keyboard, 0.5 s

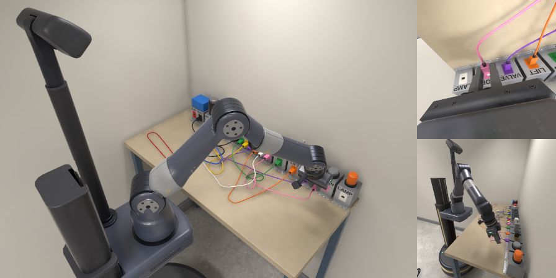R 389 853 817, 28 91 31, -74 -1 67, 17. Base. Camera 939, -2 60 80, 100 3 0

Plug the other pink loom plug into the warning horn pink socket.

> d23 f30 w7 e3 x17
